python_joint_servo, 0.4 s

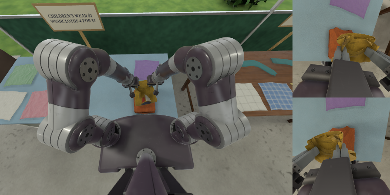R joints -20 -7 48 110 34 12 -17, 380 -47 243, 27 22 -94, 10 -97 -20, 7. L joints -19 -6 44 115 36 9 -15, 371 60 241, 29 -20 -94, -2 -98 20, 6. Torso joints 750. Base. Camera 2 -2 844, 42 -1 -91, -3 -100 0
right.servo_j([-0.341, -0.127, 0.832, 1.914, 0.595, 0.217, -0.296])
right.gripper.move(0.007)
left.servo_j([-0.332, -0.112, 0.769, 2.012, 0.623, 0.159, -0.258])
left.gripper.move(0.006)
torso.move(0.750)
base.move(0.000, 0.000, 0.000)

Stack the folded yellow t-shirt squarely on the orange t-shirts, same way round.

right.servo_j([-0.389, -0.219, 1.045, 1.876, 0.789, 0.175, -0.466])
right.gripper.move(0.005)
left.servo_j([-0.359, -0.267, 1.050, 1.952, 0.770, 0.128, -0.361])
left.gripper.move(0.004)
torso.move(0.747)
